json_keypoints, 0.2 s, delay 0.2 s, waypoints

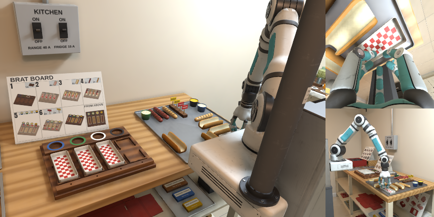R 392 -321 57, 0 0 -100, -100 0 0, 35, tips 0 -26 147, 25 -8 146, 15 21 147, -15 20 146, -24 -8 146. Base. Camera -286 631 688, 74 -51 -44, -53 -84 9
{"arm": {"points": [392.1, -320.5, 177.0, 419.1, -320.6, 56.8, 364.1, -320.4, 57.1], "thumb": [0.0, -25.5, 147.0], "index": [24.5, -8.1, 146.5], "middle": [14.7, 21.0, 147.0], "ring": [-15.1, 20.3, 146.4], "little": [-24.5, -8.1, 146.5]}, "base": [0.0, 0.0, 0.000]}

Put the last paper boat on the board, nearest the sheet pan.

{"arm": {"points": [391.3, -321.7, 158.3, 418.7, -321.8, 38.2, 363.4, -322.1, 38.3], "thumb": [0.0, -26.1, 147.0], "index": [25.7, -8.5, 146.3], "middle": [15.8, 21.6, 146.7], "ring": [-15.7, 21.6, 146.5], "little": [-25.8, -8.5, 146.3]}}
